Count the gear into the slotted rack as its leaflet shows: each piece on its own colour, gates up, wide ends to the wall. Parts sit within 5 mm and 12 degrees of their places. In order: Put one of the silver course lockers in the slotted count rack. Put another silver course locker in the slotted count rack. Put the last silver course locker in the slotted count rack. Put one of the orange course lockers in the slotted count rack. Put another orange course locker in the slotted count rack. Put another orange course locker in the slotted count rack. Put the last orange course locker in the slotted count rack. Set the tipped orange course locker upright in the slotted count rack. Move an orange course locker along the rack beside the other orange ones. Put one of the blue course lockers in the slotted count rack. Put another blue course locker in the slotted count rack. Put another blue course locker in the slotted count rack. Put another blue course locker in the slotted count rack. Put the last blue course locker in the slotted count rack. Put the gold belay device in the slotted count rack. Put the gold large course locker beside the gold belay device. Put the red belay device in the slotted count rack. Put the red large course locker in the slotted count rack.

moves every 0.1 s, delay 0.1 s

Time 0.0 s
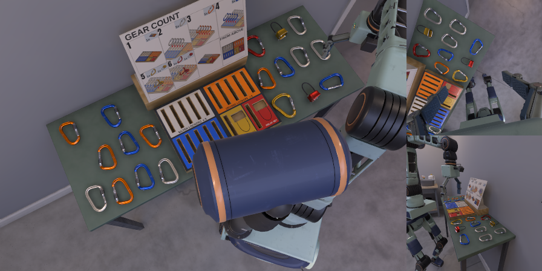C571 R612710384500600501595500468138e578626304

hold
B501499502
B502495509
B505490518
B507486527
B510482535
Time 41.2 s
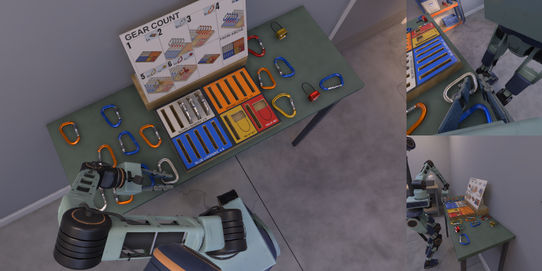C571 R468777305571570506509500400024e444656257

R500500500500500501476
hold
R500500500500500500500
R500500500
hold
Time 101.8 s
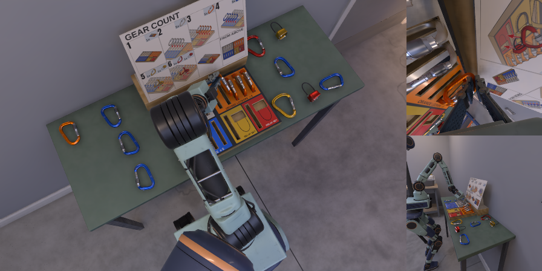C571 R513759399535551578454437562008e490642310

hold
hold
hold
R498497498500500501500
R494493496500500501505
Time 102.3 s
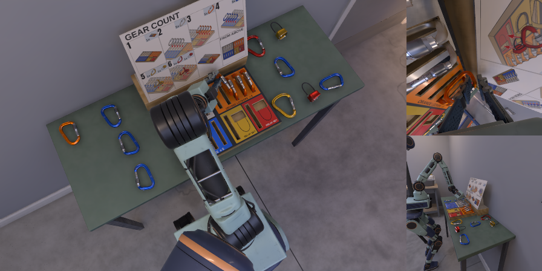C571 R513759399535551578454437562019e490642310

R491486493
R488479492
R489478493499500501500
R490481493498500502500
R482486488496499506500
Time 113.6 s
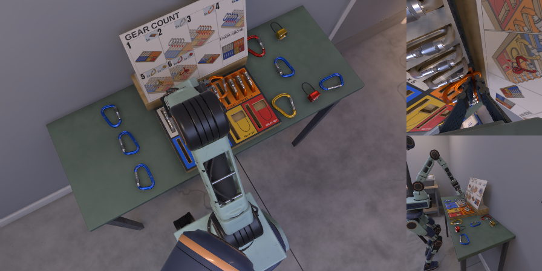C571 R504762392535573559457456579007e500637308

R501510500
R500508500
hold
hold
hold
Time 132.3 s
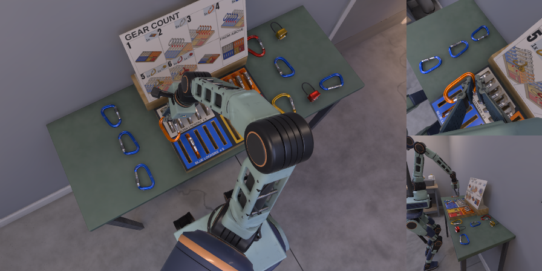C571 R473747359467594509484485598008e534628295

R547494545519501467500
R545498543519501469500
R545502543519501469500e483508521
R543505542518501470500e483512530
R538509539517500472500e480516536
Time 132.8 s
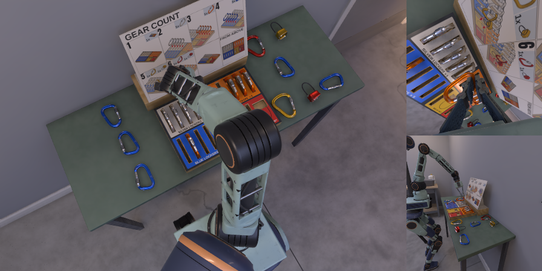C571 R499746382523589540471467590008e520628295

R532513533515500476500
R523519525512500482500
R515523517508499488500
R508520509504499493500
R503515503
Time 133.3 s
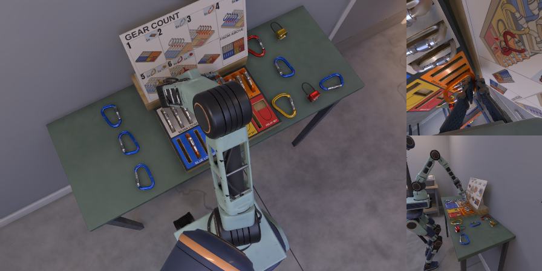C571 R512754396551566556459461583008e511638314

R500509500
hold
hold
R500505500501500499500
R500510500
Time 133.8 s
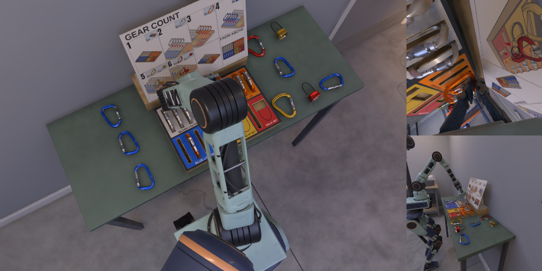C571 R512758396551565557459461582008e509641317

R500512500501501499500
R500512500501501499500
R500513500
R500512500
R500509500
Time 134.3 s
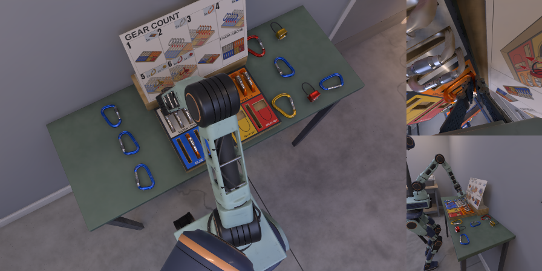C571 R512765396553563557459460582008e506645322

R500508500
hold
R500501500
hold
hold
R500500500500500500511
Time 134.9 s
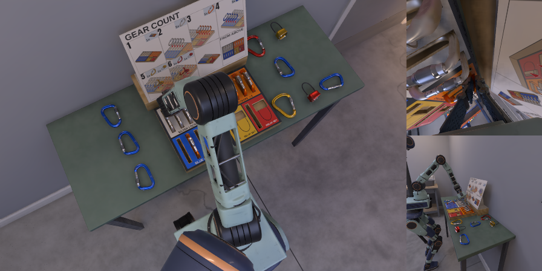C571 R512767396553563557459460582008e505647324

hold
hold
hold
R499500499
R496498497
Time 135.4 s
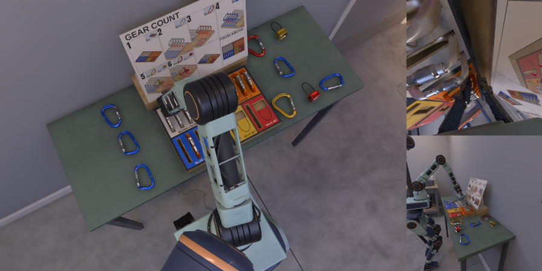C571 R512767396553563557459460582018e505647324

R491494494
R488489490
R488486485
R496481479
R503476472500500501500
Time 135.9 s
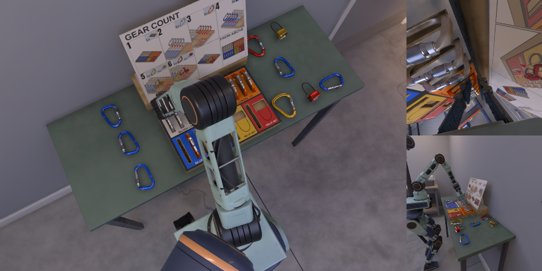C571 R508763391553563557459460582019e504644320

R501475461500499502500
R492478451499499503500
R479484446499499504500
R471490446499499504500
R465497448498499505500
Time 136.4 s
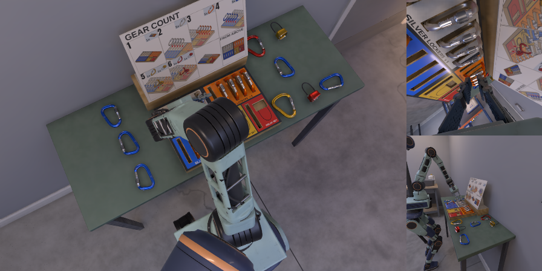C571 R504751369548565559459458581019e507631300

R462502451498498506500e495496484
R464507455498498505500
R469512461498499504500
R476518471499499503500
R484521481499500503500
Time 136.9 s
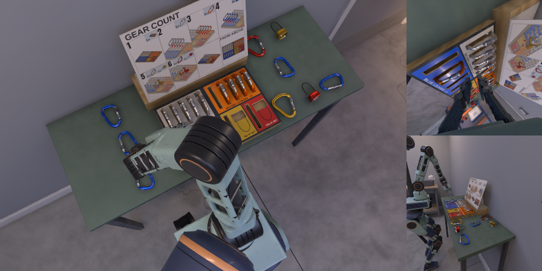C571 R485752343539570559460455580019e503629292

R492518490
R497512496
R499506500
R500502500
hold
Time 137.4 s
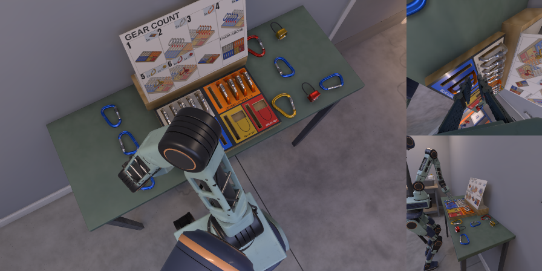C571 R481760338538572559461455580019e496633297

hold
R502503503
R504507507
R506510509
R506511509500501501500
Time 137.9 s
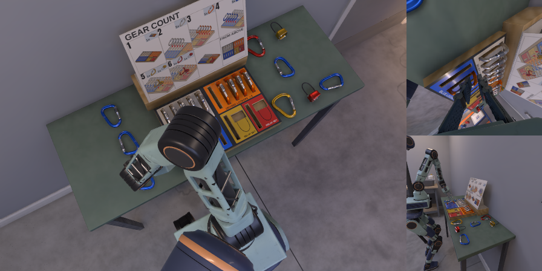C571 R482762339538572559461455580019e495634299

R505510508
R504507506
hold
hold
R500500500
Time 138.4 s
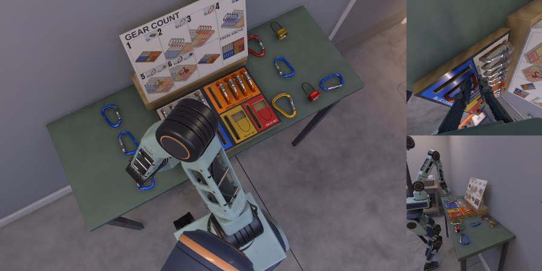C571 R484766343538572558462455581019e494636303

R500500500500500500481
hold
hold
hold
hold
hold
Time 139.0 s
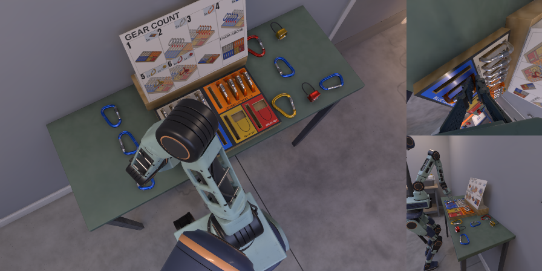C571 R484766343538572558462455581008e494636303

hold
hold
R500495500
R500489500
R500483500
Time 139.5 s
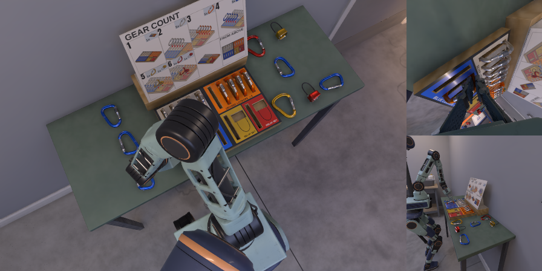C571 R484765343538572558462455581008e495635302

R500480500
R500483500
R500490500
R499496501
hold
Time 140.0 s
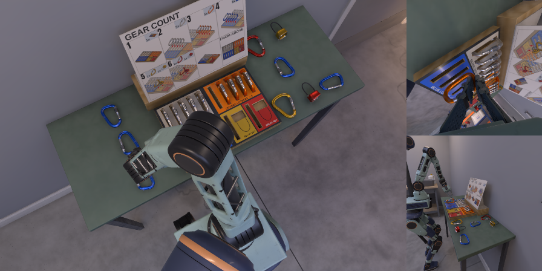C571 R484757343537572558462455581008e501630294

hold
hold
R502494501
R504489505
R512486515500500499500
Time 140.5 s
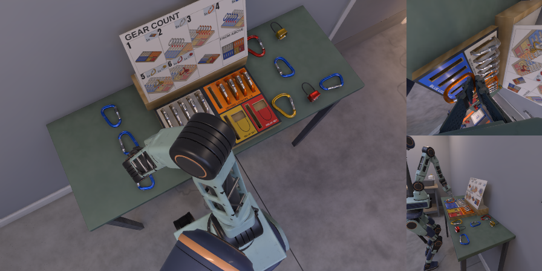C571 R485755343537572558462455581008e502630293

R521487527500500498500
R530491538499501498500
R536496546500501497500
R535500550500500497500
R532503552500500497500
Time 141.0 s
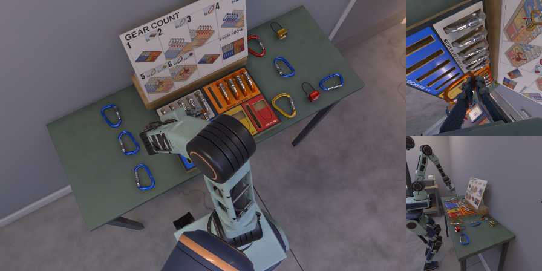C571 R499750362541571557461457582008e509628292

R523508552
R512511549500500499500e503516536
R501512540e500517534
R494512529501500499500e496515526
R493509518
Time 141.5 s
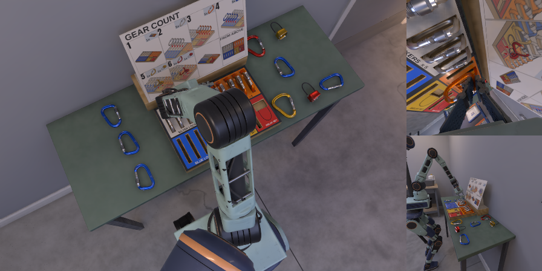C571 R507755387543571555461460583008e511634308

R494506510
R496502505
hold
R500500500
hold
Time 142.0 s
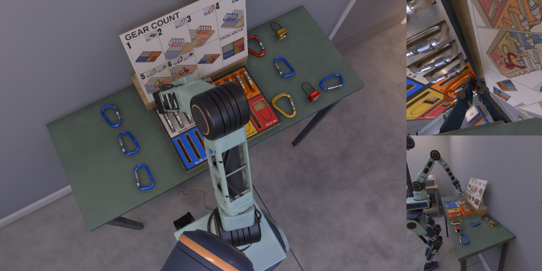C571 R505757391544570556460459582008e509638313

R500501500
R499505500
R499509500
R499511500500499501500
R499511500
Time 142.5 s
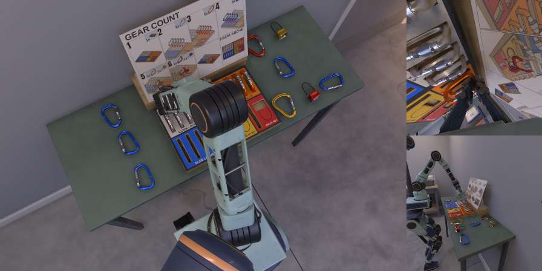C571 R505760392544570556460459582008e509639315

R500511500
R500511500
R500510500
R500507500
R500504500
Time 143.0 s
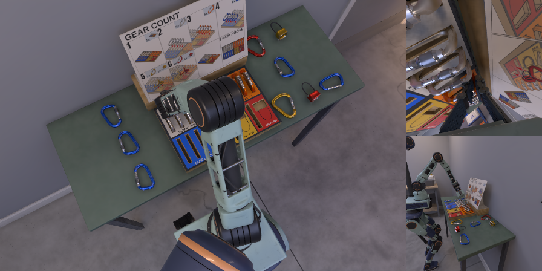C571 R505766392543571557460458582008e508642319

hold
hold
hold
R500500500500501500511
hold
hold
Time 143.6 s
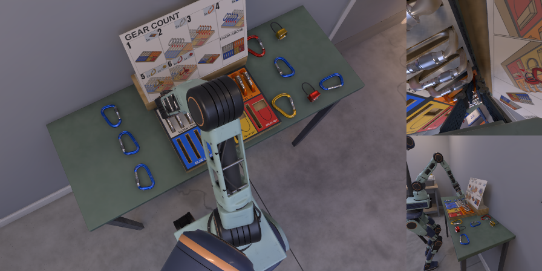C571 R505767392543571556461458582011e507643319

hold
R498497498
R495493495
R493487491500499500505
R492482488
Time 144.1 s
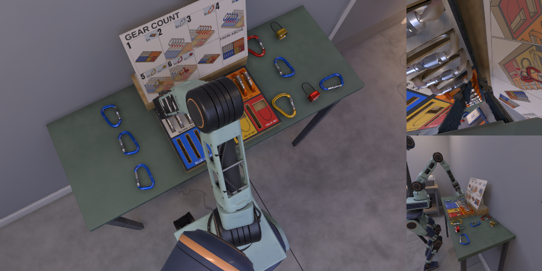C571 R503764390543571556461458582019e507642318

R498480485501502500500
R509481483502505501500
R521483486507511504500
R531485493513519508500
R536488501517526511500
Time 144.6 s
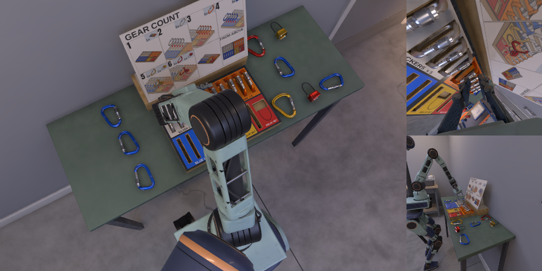C571 R508754382546568557473450582024e509635308

R538492506519530513500
R538494510521532514500
R537496512521532514500e506506513
R536497513521531513500e507507515
R536498514521532513500
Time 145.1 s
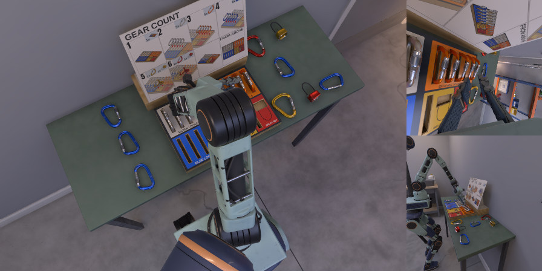C571 R529750387561561550531423556024e512635309

R535499515521532513500
R534499516521531513500
R533500515521531513500
R534500516522531514500
R533501516521530514500
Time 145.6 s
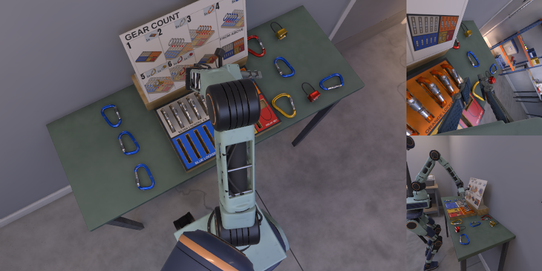C571 R548750395571561534567426492024e516640317

R533502516521531513500
R533504516521531513500
R533506516521531513500e519512513
R534507516521531514500
R534510517521530514500
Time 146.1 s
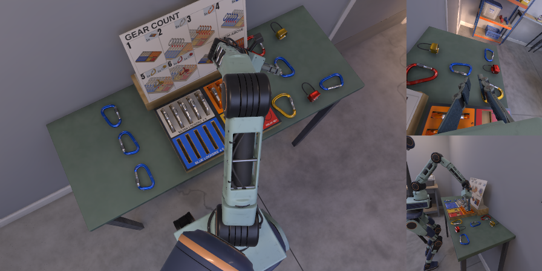C571 R566752404570570517557460429024e523646325

R532514516521529513500
R527519514518526511500
R523523511514521509500
R514526507510513506500
R506522503506506503500
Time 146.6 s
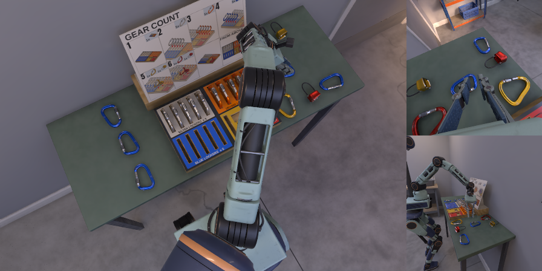C571 R581762411560579509520496402024e533655333

R502515501
R501509500
hold
hold
hold
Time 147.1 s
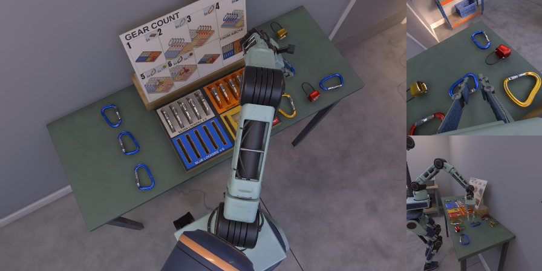C571 R582768412559580510517500401024e534659336

R501504500
R502509500499501500500
R503513501e504509506
R503514501e504509506
R502512500e501506505
R500509500e500504503
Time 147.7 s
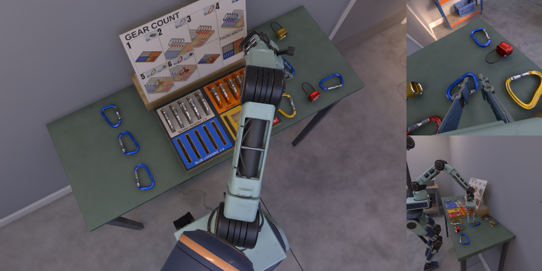C571 R584773412559580509516499401024e535662338

hold
hold
hold
R500500500500500500476
hold
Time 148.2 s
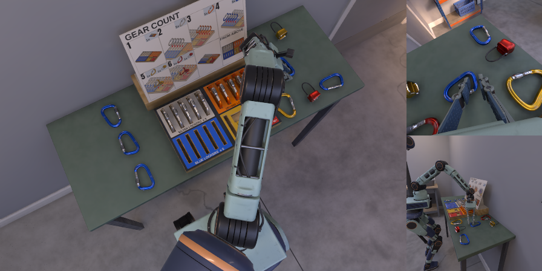C571 R584775412559580509516499401024e535663339

hold
hold
hold
hold
hold
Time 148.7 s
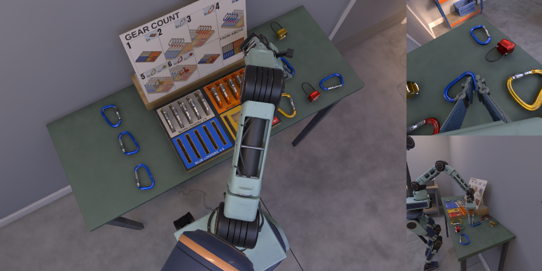C571 R584775412559580509516499401008e535663339

hold
R501494497
R503487494
R504474489499498499500
R503464483497496498500
R495457475491490495500
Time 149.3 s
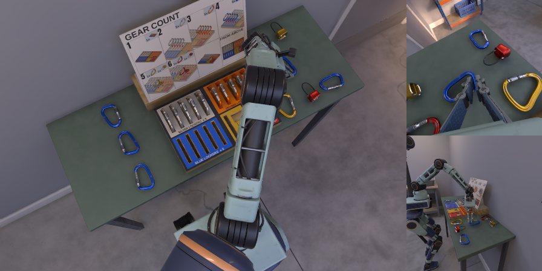C571 R585770409560580509517499402008e535658336

R487457469485483491500
R477463469480477488500e485472472
R470471469476472486500
R467480472475471486500
R466486475475472486500
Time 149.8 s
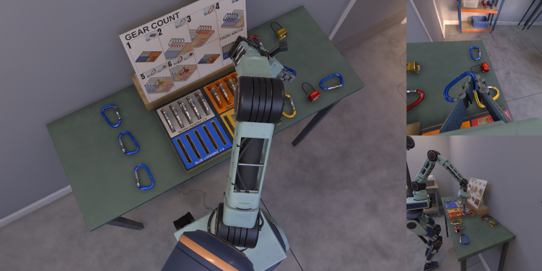C571 R576749393569571511548466419008e528641320

R464490477474471485500
R463493478475470485500
R463495479475471486500
R463497479475471486500
R462499480475471486500
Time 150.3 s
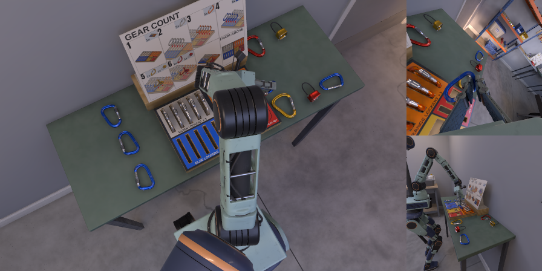C571 R556744381578559523563425478008e518635311

R462500481476471486500e490496491
R463502481476472487500
R463503481476472487500
R462503481476471486500
R462504481476471486500
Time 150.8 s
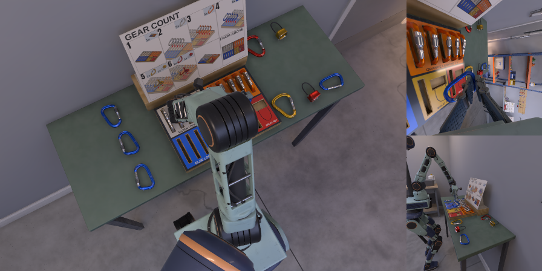C571 R535744370575552541533417545008e511633305

R462506481476472487500
R462509481476472487500
R465513482477473487500
R470516485480476489500
R477519489485482492500
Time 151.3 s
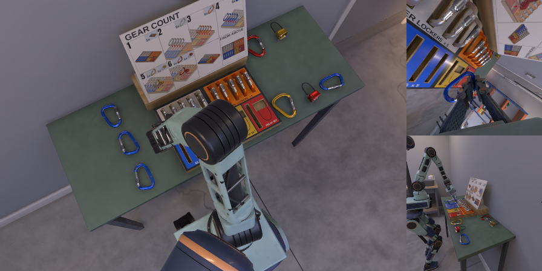C571 R515748359563556554479445581008e506632301

R485520493490489495500
R493518497495495498500
R497512499
R500506500
R500502500500500500500
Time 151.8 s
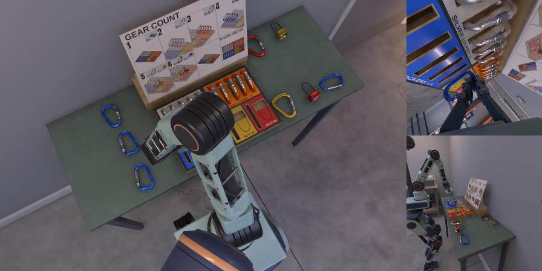C571 R507757356557560556459462582008e501636306

hold
R500499500
R500500500
R500504500e501504507
R500509500
R501511500
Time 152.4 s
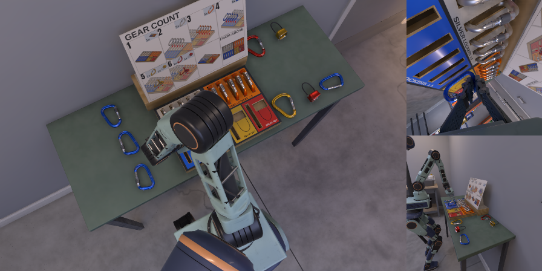C571 R507759356557560556459461582008e501637308

R500512499
R500512499
R500511500
R500510500
R500508500
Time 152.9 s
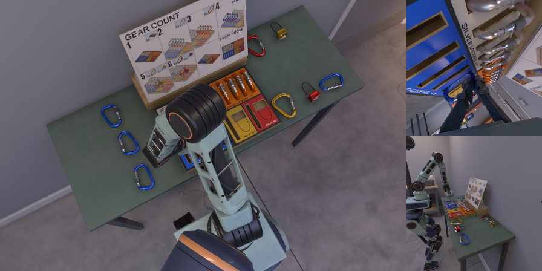C571 R507765356557559556459462582008e498641314

R500504500
hold
hold
R500500500500500500511
hold
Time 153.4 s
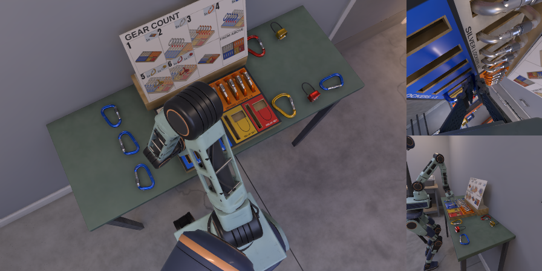C571 R507767356557559557459461582008e497643316

hold
hold
R499499499
R496497496
R492493493500500500505
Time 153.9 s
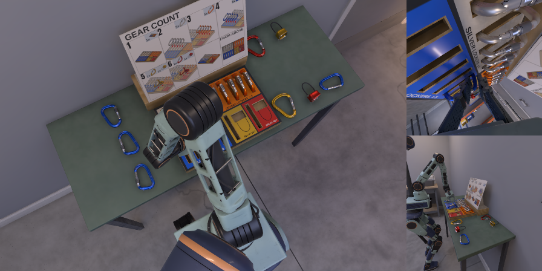C571 R507767356557559557459461582019e497643316

R488488490
R486484489
R487480494500502501500
R486477499500504503500
R475479504499509508500
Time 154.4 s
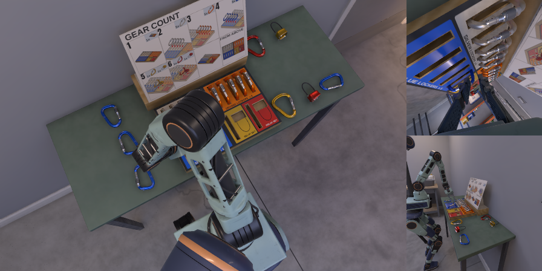C571 R500758351557560556461461583024e497638308

R460483507498514512500
R448488510497518515500
R440493511496521517500
R437496511496522519500e492515522
R437499511497521519500e491517523
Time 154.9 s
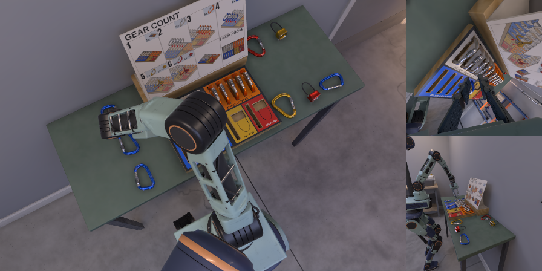C571 R474751356553578534499460592024e498637307

R437500511497521519500e488519522
R436502511497521519500e487521521
R436504511497522520500
R437506511497522520500
R438510511497521519500
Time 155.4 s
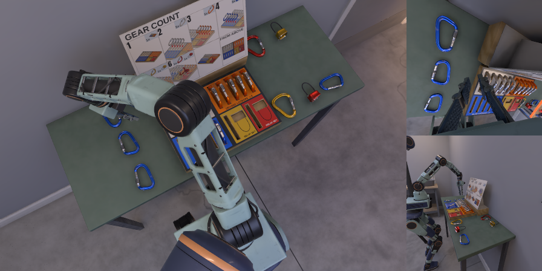C571 R439751361531595511548475584024e491648319

R440514511498520518500
R447520510498518516500
R456524508498515514500
R471527505499510510500
R484527503500505506500
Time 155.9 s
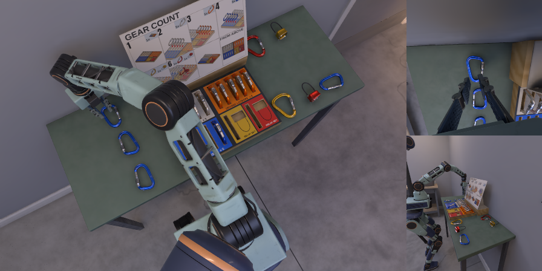C571 R410760367504600500577497563024e482662327

R493522501501502503500e500509507
R498515500501501502500
R501507500
R501503500500500500500
hold
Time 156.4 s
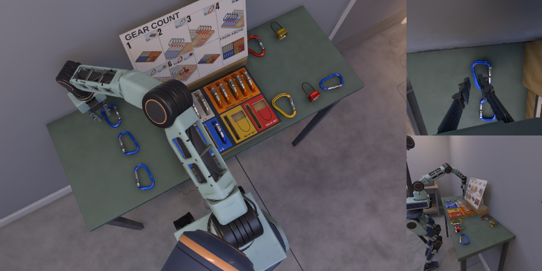C571 R408768367500600500579500561024e481667330

hold
R501504500
R501509500
R501515500
R500516500500501500500
